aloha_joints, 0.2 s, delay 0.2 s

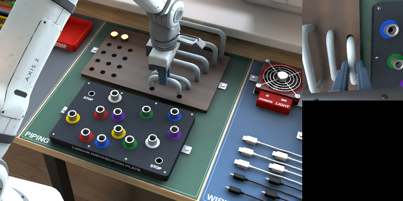R joints 20 46 96 -1 37 74, 596 -197 59, 0 -1 -100, -100 7 0, 13. Torso joints 495. Camera -251 -409 939, 64 19 -74, 27 -96 -1
[0.350, 0.804, 1.682, -0.009, 0.650, 1.299, 0.12, 0.495]

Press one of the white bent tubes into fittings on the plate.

[0.327, 0.721, 1.805, -0.004, 0.615, 1.035, 0.00, 0.495]
